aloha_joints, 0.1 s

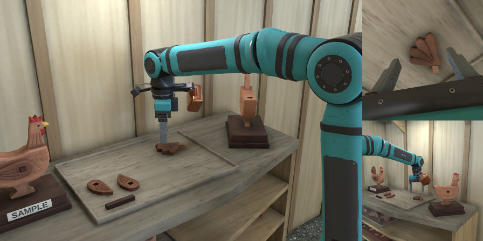R joints -27 3 101 0 76 131, 617 282 68, 0 0 -100, 97 -24 0, 82. Camera -454 515 565, 89 -24 -38, -26 -96 -1
[-0.470, 0.056, 1.755, 0.000, 1.332, 2.288, 0.74]

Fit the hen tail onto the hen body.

[-0.468, 0.063, 1.794, 0.000, 1.286, 2.286, 0.74]
